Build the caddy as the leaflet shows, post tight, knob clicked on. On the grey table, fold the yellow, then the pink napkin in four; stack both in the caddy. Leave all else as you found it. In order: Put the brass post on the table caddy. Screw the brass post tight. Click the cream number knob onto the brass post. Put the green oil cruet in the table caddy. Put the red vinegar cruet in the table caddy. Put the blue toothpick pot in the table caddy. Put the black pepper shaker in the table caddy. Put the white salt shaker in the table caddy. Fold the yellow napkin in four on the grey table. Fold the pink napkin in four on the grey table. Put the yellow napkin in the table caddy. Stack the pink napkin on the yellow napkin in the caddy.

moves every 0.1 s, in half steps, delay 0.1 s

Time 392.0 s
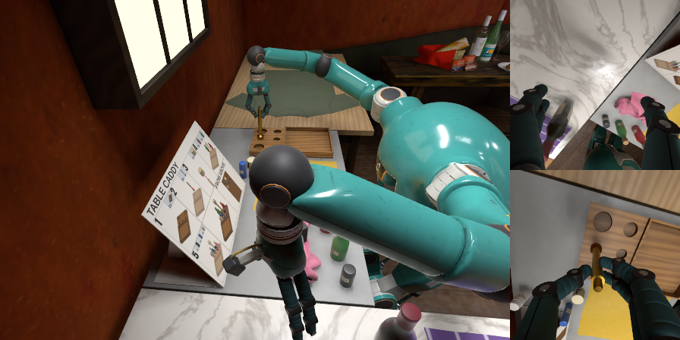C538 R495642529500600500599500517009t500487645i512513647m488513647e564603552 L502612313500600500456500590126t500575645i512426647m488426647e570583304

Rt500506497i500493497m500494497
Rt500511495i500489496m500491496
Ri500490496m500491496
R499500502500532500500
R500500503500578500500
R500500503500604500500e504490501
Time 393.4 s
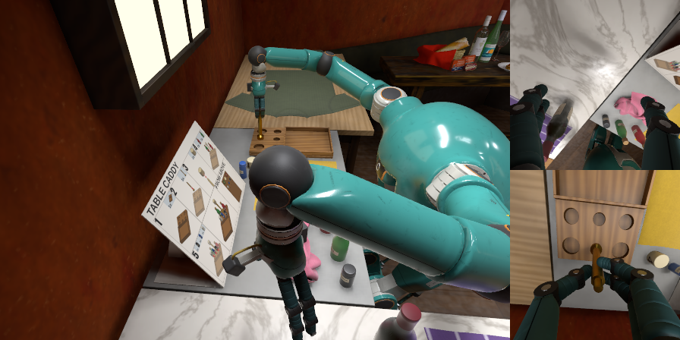C538 R496642531500600501492501400004t500489645i512511646m488510646e566601553 L502613313500600500456500590126t500575645i512426647m488426647e570583304

R504500498500612500500
R504500498498612499500
R503500497498610499500
R503500497501610498500e501492498
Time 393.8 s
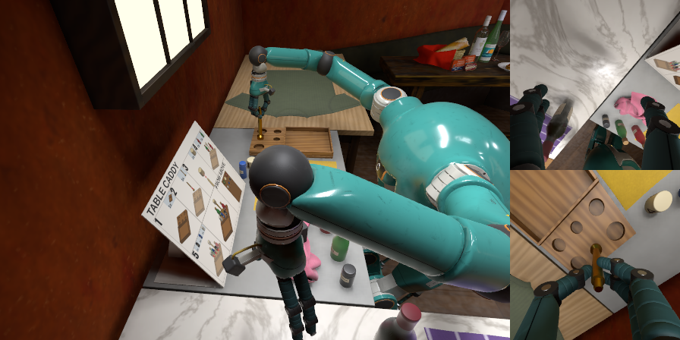C538 R497643530500600500421500439004t500489645i512511646m488510646e566601553 L502612313500600500456500590126t500575645i512426647m488426647e570583304

R503500497501612498500
R501498496500612500500
R500498497500610500500
R500500497500610500500
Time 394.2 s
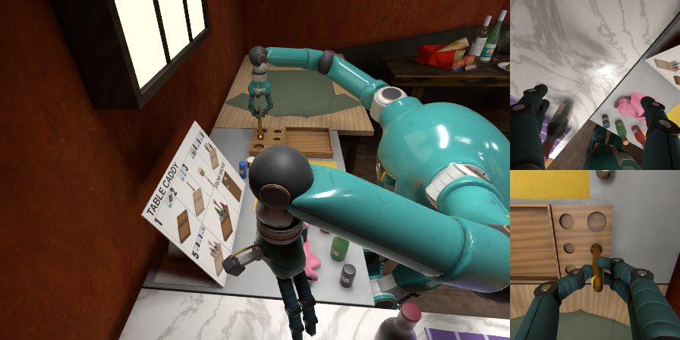C538 R497643530500600500401500517004t500489645i512511646m488510646e567600553 L502612313500600500456500590126t500575645i512426647m488426647e570583304

R498500496500612500500e501492498
R498498496498612499500
R497498497498612499500
R497500497501610498500
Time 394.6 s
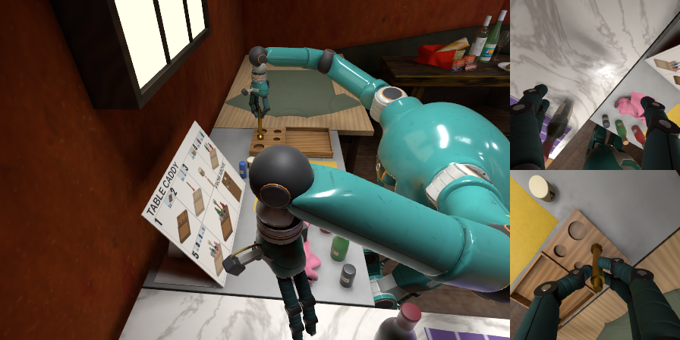C538 R497643529500600500446500584004t500489645i512511646m488510646e566599552 L502612313500600500456500590126t500575645i512426647m488426647e570583304

R497500497501610498500
R496500499500612500500e501492498
R497500500500612500500
R497498500500610500500
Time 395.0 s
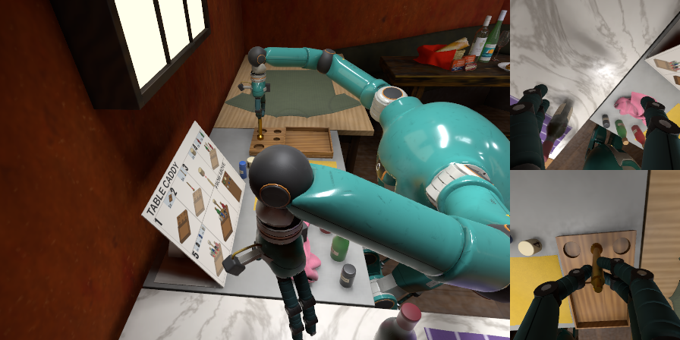C538 R496643529500600500525500597004t500489645i512511646m488510646e566598552 L502612313500600500456500590126t500575645i512426647m488426647e570583304

R496500502500610500500
R499500502500578500500
R499500502500534500500
hold
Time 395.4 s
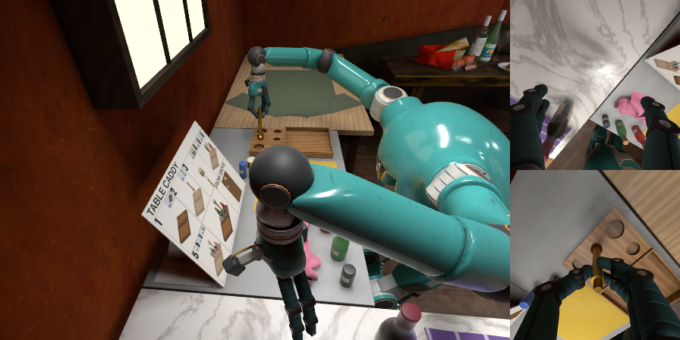C538 R496643529499600500579500562004t500489645i512511646m488510646e566598552 L502612313500600500456500590126t500575645i512426647m488426647e570583304

hold
Rt500509496i500492497m500492497
Rt500502499i500498499m500498499
Rt500499500i500501500m500501500
Rt500498500i500502500m500502500
R500500500t500497500i500503500m500503500
Rt500497500i500504500m500504500
hold
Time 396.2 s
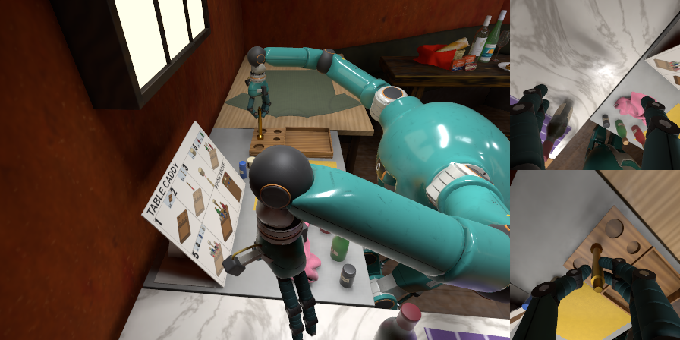C538 R495643529499600500579500561010t500486645i512514646m488513647e566598552 L502612313500600500456500590126t500575645i512426647m488426647e570583304

hold
R500500500500486500500t500499500m500502500
R501500498500446500500t500498500i500501500
R503500497500408500500e500500500
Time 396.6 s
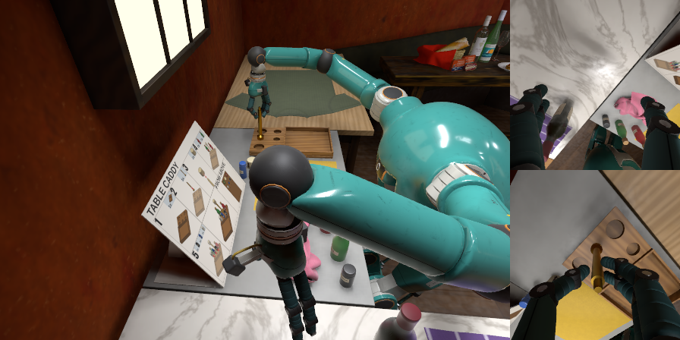C538 R495643529499600500573500568015t500484645i512516647m488516647e566598552 L502612313500600500456500590126t500575645i512426647m488426647e570583304

R503500497500392500500
R503498500500390500500
R503500500500390500500
R503500500500390500500e504496501
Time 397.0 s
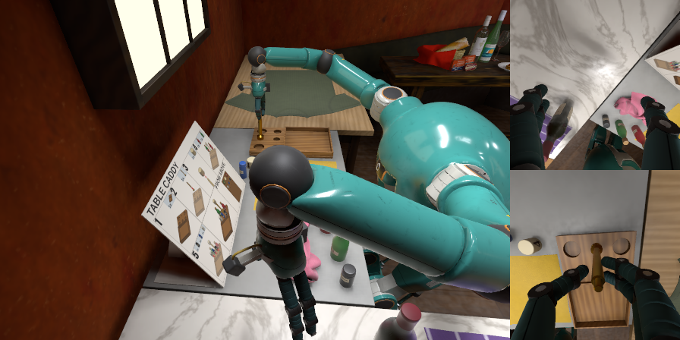C538 R496642529500600501493499600017t500482645i512517647m488517647e566599552 L502612313500600500456500590126t500575645i512426647m488426647e570583304

R504500501499390502500
R503500503499390502500
R503500503500390500500
R502500504500390500500
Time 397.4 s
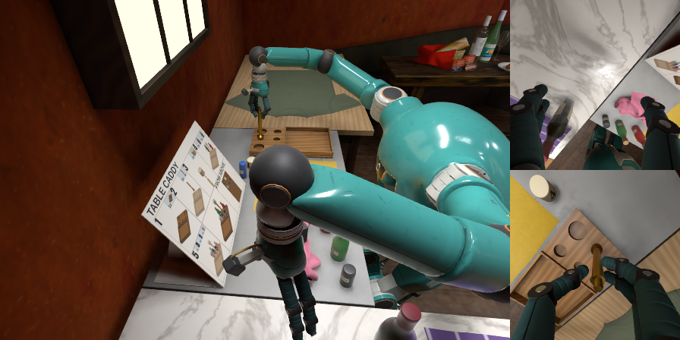C538 R497643529500600500429500570017t500482645i512517647m488517647e566599552 L502612313500600500456500590126t500575645i512426647m488426647e570583304

R500500503500390500500
R500500503500390500500e500500500
R500500503500390500500
R500500503499390502500
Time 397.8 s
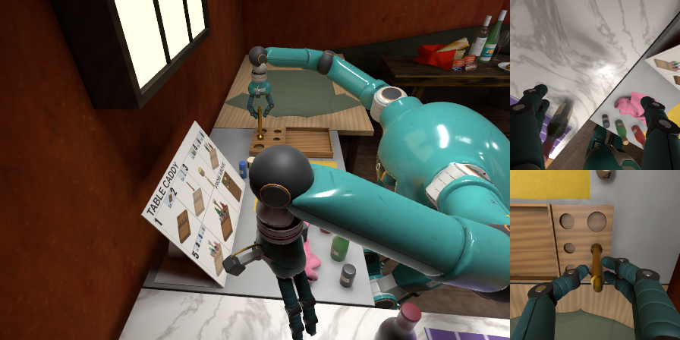C538 R497642530500600500400500496017t500482645i512517647m488517647e566600553 L502612313500600500456500590126t500575645i512426647m488426647e570583304

R500502503500390500500
R497500503500404500500e498500499
R499500502500446500500
R500500500500482500500
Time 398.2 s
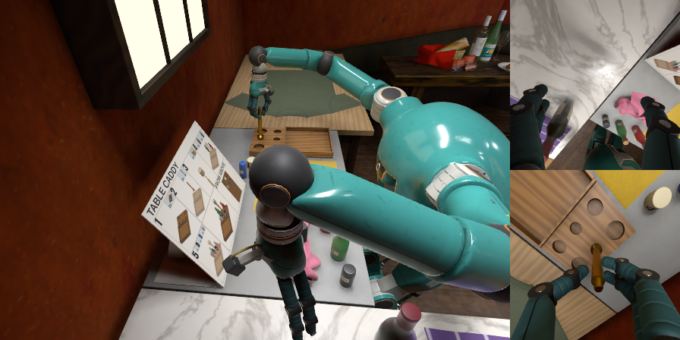C538 R497643530500600500428500430017t500482645i512517647m488517647e566601553 L502612313500600500456500590126t500575645i512426647m488426647e570583304

hold
hold
Rt500504501i500495500m500495500
hold
Rt500504500i500495500m500495500
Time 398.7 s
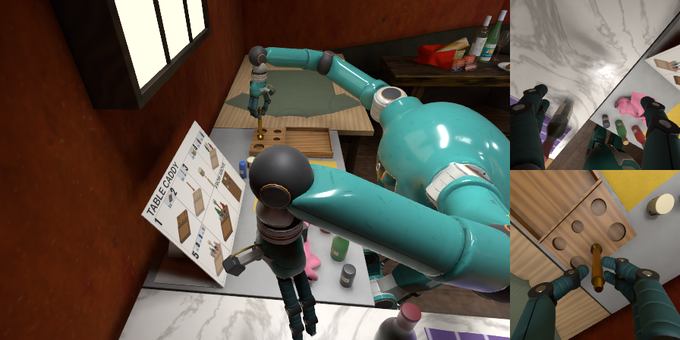C538 R497643530500600500430500428016t500483645i512516647m488516647e566600553 L502612313500600500456500590126t500575645i512426647m488426647e570583304

Rt500506500i500495500m500494500
Rt500506500i500499500m500499500
Rt500502499i500498499m500497499
Rt500512494i500490495m500489495
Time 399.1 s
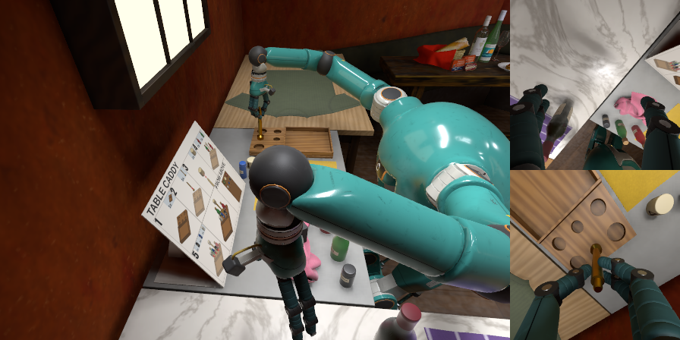C538 R497643530500600500430500428007t500488646i512513647m488513647e566600553 L502612313500600500456500590126t500575645i512426647m488426647e570583304

R500500500t500521488i500481491m500481491
R500500500500514500500t500525485i500478490m500478489
R501498498500554500500i500480490m500480490
R501498498500592500500m500480490
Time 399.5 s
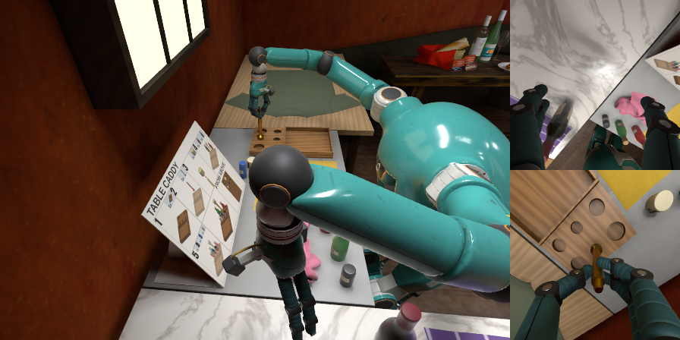C538 R497643530500600500424500435003t500490645i512510646m488510646e566600553 L502612313500600500456500590126t500575645i512426647m488426647e570583304

R500498497500608500500t500524486i500481491e503492500
R500498497500610500500
R500498497500610500500
R500498497501610498500
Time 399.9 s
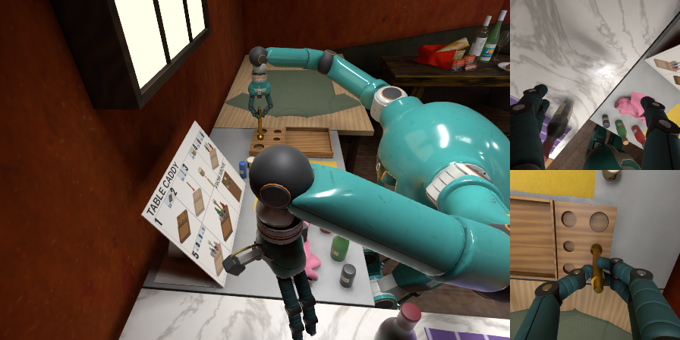C538 R497643530500600500400500508003t500490645i512509646m488510646e567600553 L502612313500600500456500590126t500575645i512426647m488426647e570583304

R500498497501610498500
R497498497500610500500e501494498
R497498497500610500500
R498498499500612500500
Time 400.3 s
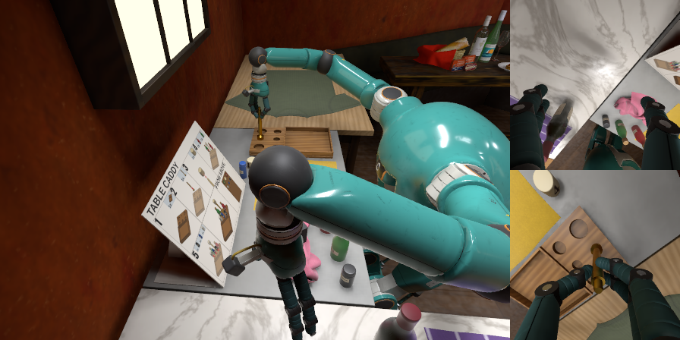C538 R497643529500600500446500584002t500490645i512509646m488510646e566599552 L502612313500600500456500590126t500575645i512426647m488426647e570583304

R497498500500612500500
R497498500501602498500
R500498500500574497500e498490496
R500498500500550500500i500487493m500477489
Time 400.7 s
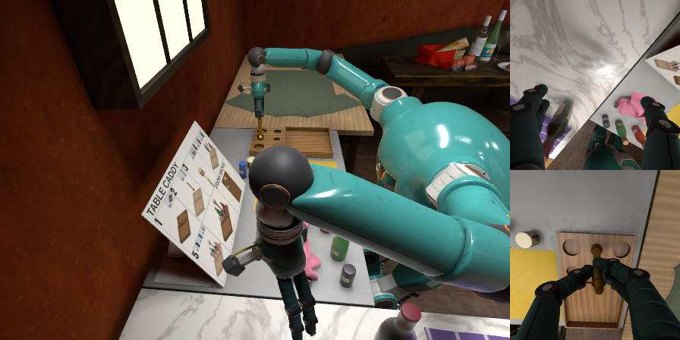C538 R496643529500600501509499600001t500491644i512504645m488512646e566599552 L502612313500600500456500590126t500575645i512426647m488426647e570583304

R502496501500540500500
R501496498500538500500
R501498498500536500500
R500498500500546500500i500490494m500475488
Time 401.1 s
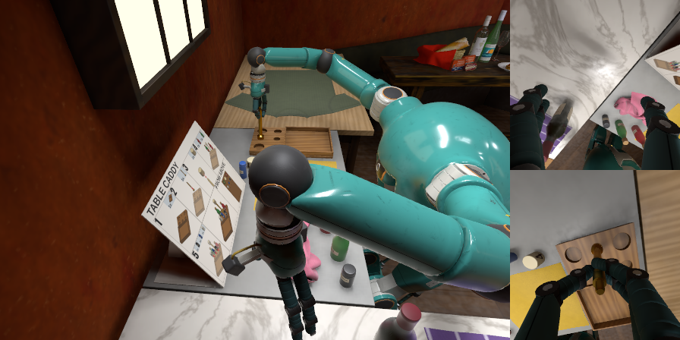C538 R496643529500600501538499592000t500491644i512503644m488513647e566598552 L502612313500600500456500590126t500575645i512426647m488426647e570583304

R501498498500492500500
hold
hold
hold
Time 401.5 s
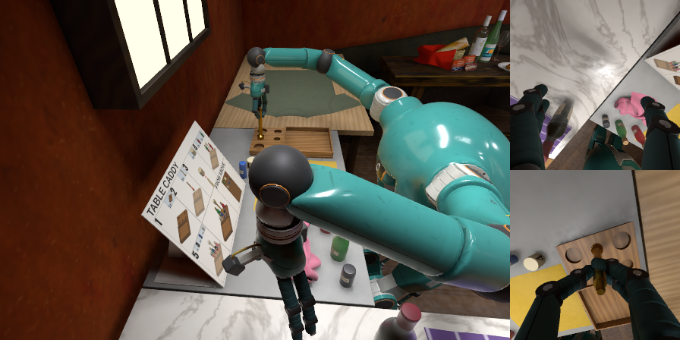C538 R496643529501600501538499593000t500492644i512503644m488513647e565598552 L502612313500600500456500590126t500575645i512426647m488426647e570583304

hold
R501498498500504500500
R500500500500514500500
R500502500500522500500i500491495m500474487
R500502500502526501500
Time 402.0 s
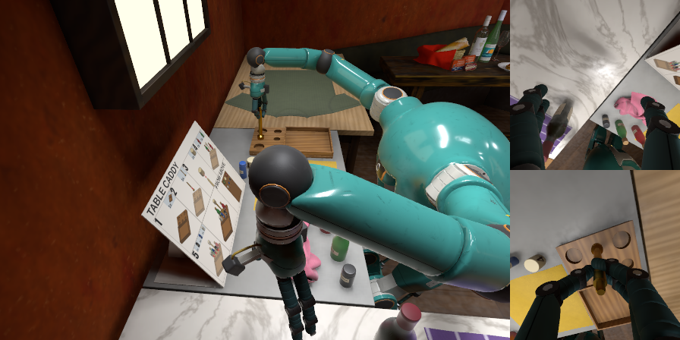C538 R496643529501600500544499590000t500492644i512503644m488513647e565599551 L502612313500600500456500590126t500575645i512426647m488426647e570583304

R500504500502526501500
R500504500500528500500
R502502501500526500500i500493496m500473486
hold
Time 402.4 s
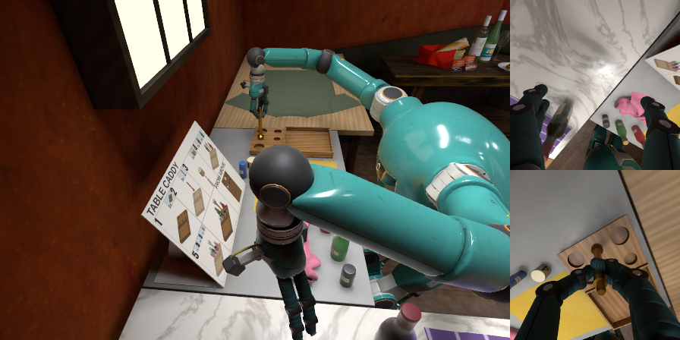C538 R495643529501600501559499581000t500492644i512502643m488513647e565599551 L502612313500600500456500590126t500575645i512426647m488426647e570583304

R503502500
Ri500494498m500472486
R503502500499502502500
hold
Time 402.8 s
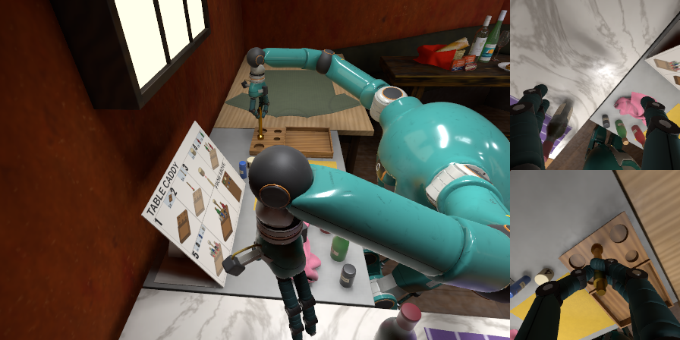C538 R495643529501600501563499577000t500492643i512501643m488513647e565599551 L502612313500600500456500590126t500575645i512426647m488426647e570583304

R501502498500502500500
hold
hold
R500500500500500500500
hold
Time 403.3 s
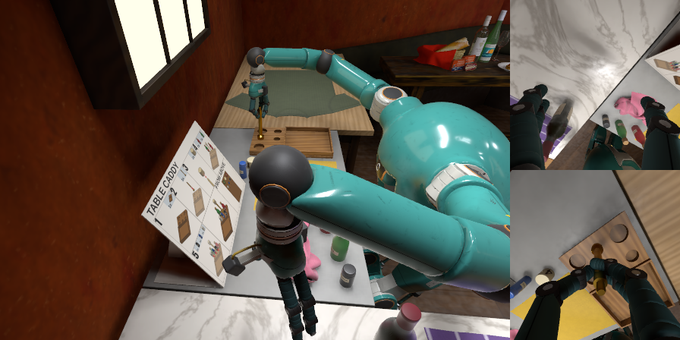C538 R495643529501600500564499577000t500492644i512501644m488513647e565599551 L502612313500600500456500590126t500575645i512426647m488426647e570583304

hold
Rt500521488i500495498m500472485
Rt500517491i500496498m500477489
Rt500507497i500499499m500491496
R503502500t500499500i500501500m500501500
Rt500498500i500502500m500501500
Rt500497500i500503500m500502500
Rt500497500i500505501m500503500
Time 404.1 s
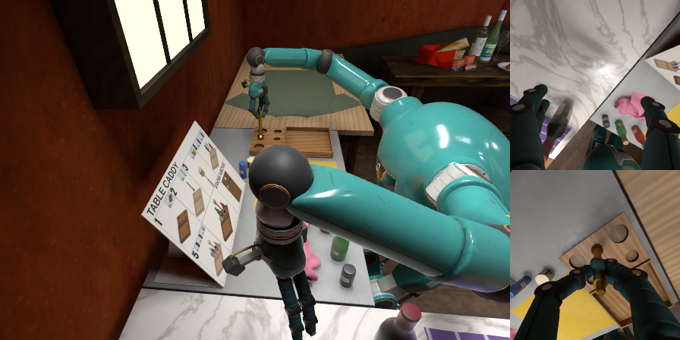C538 R495643529500600500564499577002t500490644i512502643m488516647e565599552 L502612313500600500456500590126t500575645i512426647m488426647e570583304

Rt500491500i500516502m500506499
Rt500493501i500520503
Rt500495501i500522503
Rt500498501i500518503m500499500
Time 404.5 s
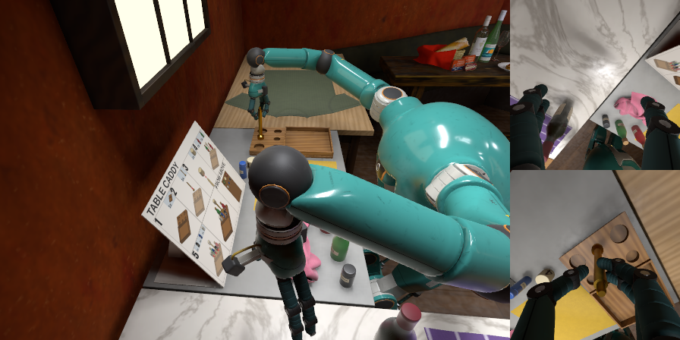C538 R495644529501600500564499577019t500482645i512515645m488521646e565599552 L502612313500600500456500590126t500575645i512426647m488426647e570583304

R500500500t500498501i500505502
Ri500497500
Ri500494500
Ri500495500m500499500
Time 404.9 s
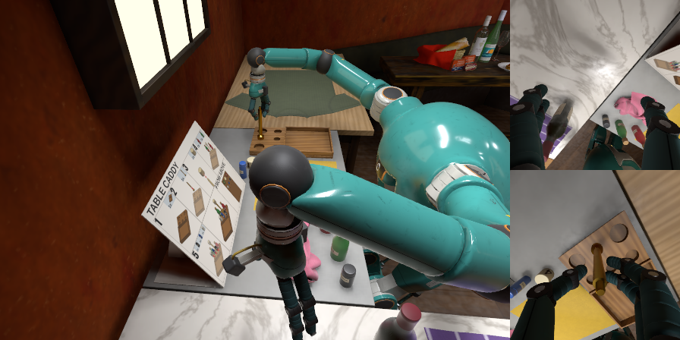C538 R496644529501600500564499577024t500480646i512523647m488520646e565599552 L502612313500600500456500590126t500575645i512426647m488426647e570583304

R500496500i500497500
R500482500
R500466500
R500442497
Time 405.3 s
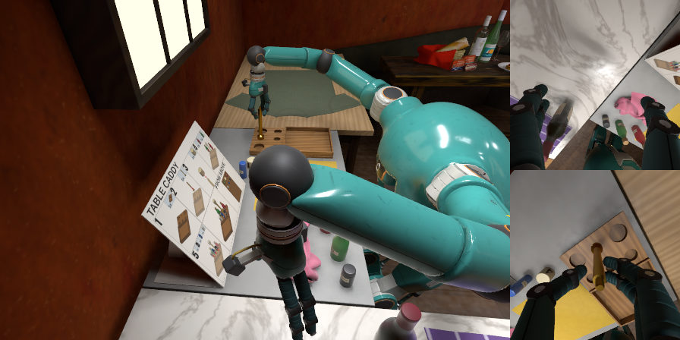C538 R496641529501600500564499577022t500480646i512519647m488519646e565598551 L502612313500600500456500590126t500575645i512426647m488426647e570583304

R498420490500496500500t500497500i500503500m500503500
R493416468500488500500t500488500i500511500m500512500
R489428443500478500500t500485500i500515500m500515500e472460462
R483456419502470501500m500512500e471454457
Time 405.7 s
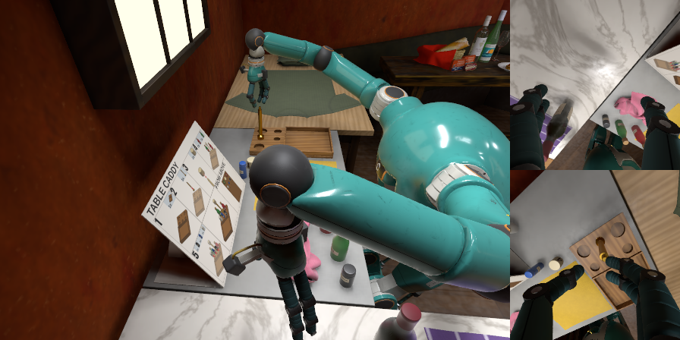C538 R495625524500600500559500581035t500473646i512525647m488526646e562594548 L502612313500600500456500590126t500575645i512426647m488426647e570583304

R480482404502468501500e466468454
R481504399500468500500e459492456
R481518406498470499500t500499500e460500457
R483550427498470499500
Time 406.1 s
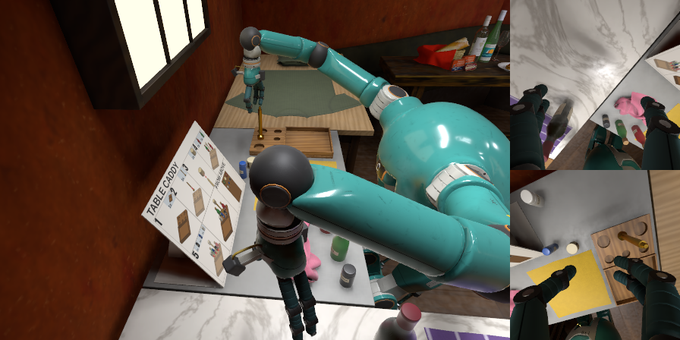C538 R490622504500600501538499592053t500465646i512534647m488534646e554588538 L502612313500600500456500590126t500575645i512426647m488426647e570583304

R491580450500468500500
R493598465499468502500
R493602468499470502500
R493600468499470502500
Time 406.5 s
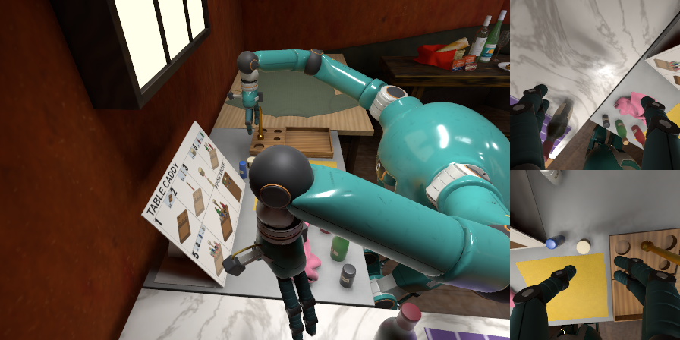C538 R488639493500600501516499599053t500464646i512535647m488535646e549593535 L502612313500600500456500590126t500575645i512426647m488426647e570583304

R493594468499472502500
R495576475500478500500
R496554483500484500500
R499528492500490500500
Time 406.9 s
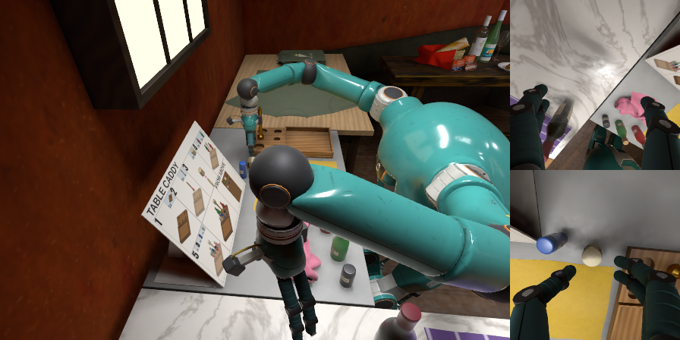C538 R487658487500600501497499600053t500464646i512535647m488535646e545602534 L502612313500600500456500590126t500575645i512426647m488426647e570583304

R500510497
hold
hold
R500524497497500500500t500503500i500497500m500497500
R498548496t500506499i500496499m500496500
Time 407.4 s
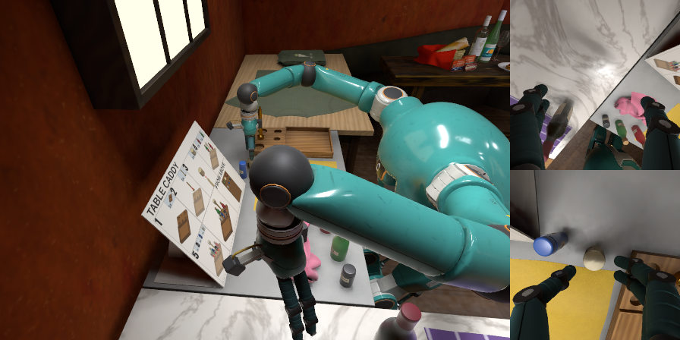C538 R486660486500600501494499600053t500464646i512535647m488535646e544604533 L502612313500600500456500590126t500575645i512426647m488426647e570583304

R500558497t500502500i500498500m500498500
R501552498
R500532500
hold
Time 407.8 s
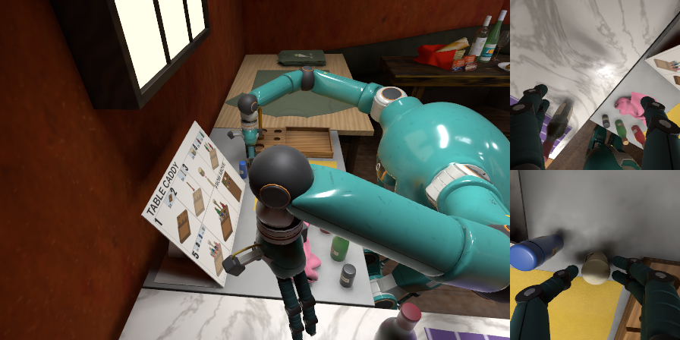C538 R486671486500600500493500600047t500468646i512532647m488532646e544609534 L502612313500600500456500590126t500575645i512426647m488426647e570583304

hold
Rt500505500i500496500m500496500
R500500500i500495500m500495500
Rt500505500i500495500m500495500
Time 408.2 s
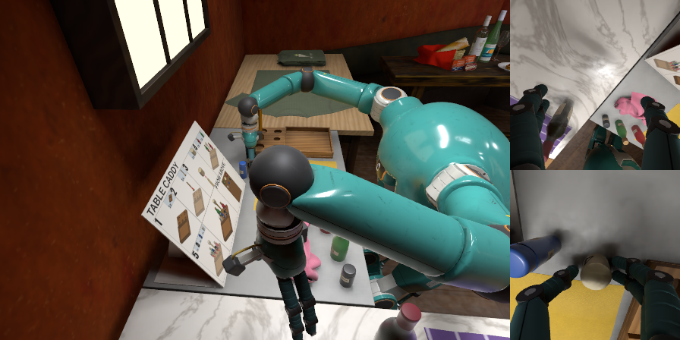C538 R486672486500600500493500600044t500469646i512531647m488530646e544610534 L502612313500600500456500590126t500575645i512426647m488426647e570583304

Rt500506500i500495500m500495500
Rt500506500i500495500m500495500
Rt500503500i500495500m500495500
Rt500500499i500495500m500501500
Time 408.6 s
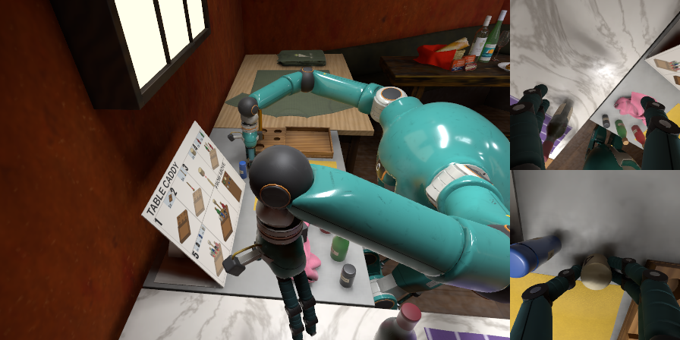C538 R486672486500600500493500600034t500474646i512525647m488526647e544610534 L502612313500600500456500590126t500575645i512426647m488426647e570583304

Rt500511496i500493498m500492498
Rt500523491i500486495m500485495
Rt500524491i500485494m500483494
Rt500520493i500486495m500484495
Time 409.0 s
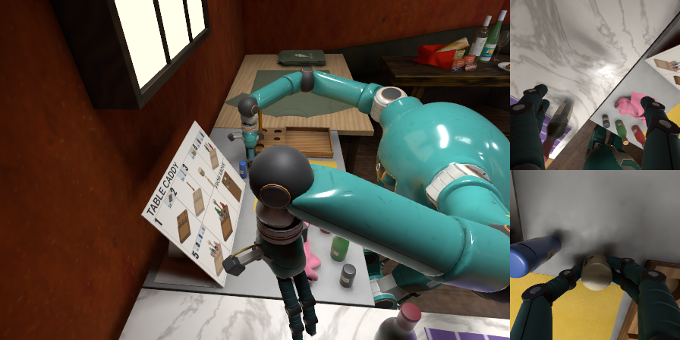C538 R486672486500600500493500600031t500477645i512524647m488525646e544610534 L502612313500600500456500590126t500575645i512426647m488426647e570583304

hold
hold
R500480500i500485495
R500460503
R502434510t500521492i500484495m500483495
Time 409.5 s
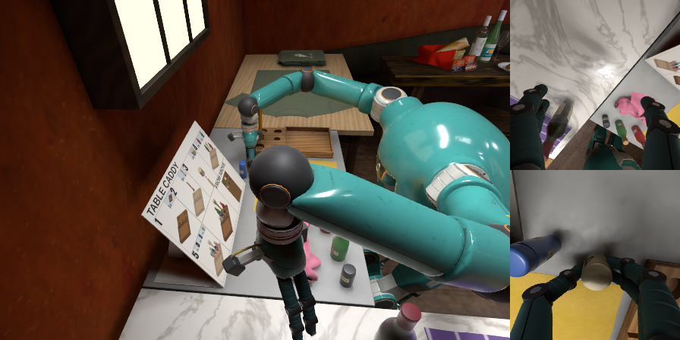C538 R486671486500600500493500600031t500477645i512524646m488525646e544609534 L502612313500600500456500590126t500575645i512426647m488426647e570583304

R504418520e512458505 Le500500500
R505404525
R506402527501500498500
R506400527
